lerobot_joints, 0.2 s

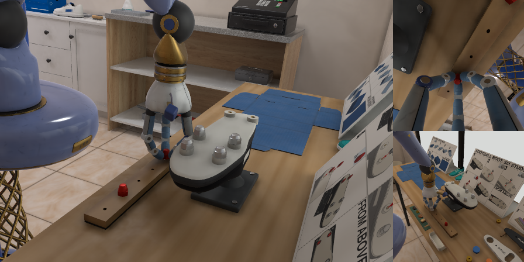R joints -9 23 4 128 -3 30 -165, 406 72 35, -1 -1 -100, -100 0 1, 12, tips 0 -16 146, 11 6 146, -13 6 146. Torso joints 493. Base. Camera 703 -518 356, -34 86 -38, 91 40 8
{"j1.pos": -8.8, "j2.pos": 22.9, "j3.pos": 3.6, "j4.pos": 127.6, "j5.pos": -3.3, "j6.pos": 30.1, "j7.pos": -164.8, "grip.pos": 9, "thumb_x.pos": 0.0, "thumb_y.pos": -15.7, "thumb_z.pos": 145.6, "index_x.pos": 11.5, "index_y.pos": 5.5, "index_z.pos": 146.2, "middle_x.pos": -12.6, "middle_y.pos": 6.3, "middle_z.pos": 146.0, "t1.pos": 493.3, "forward.pos": 0.0, "left.pos": 0.0, "turn_left.pos": 0.0}

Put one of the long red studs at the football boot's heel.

{"j1.pos": -4.5, "j2.pos": 19.6, "j3.pos": 8.3, "j4.pos": 126.7, "j5.pos": -5.2, "j6.pos": 34.7, "j7.pos": -165.1, "grip.pos": 0, "thumb_x.pos": 0.0, "thumb_y.pos": -12.4, "thumb_z.pos": 143.7, "index_x.pos": 4.2, "index_y.pos": 2.2, "index_z.pos": 142.5, "middle_x.pos": -5.6, "middle_y.pos": 3.2, "middle_z.pos": 142.5, "t1.pos": 493.4, "forward.pos": 0.2, "left.pos": -0.2, "turn_left.pos": 0.0}
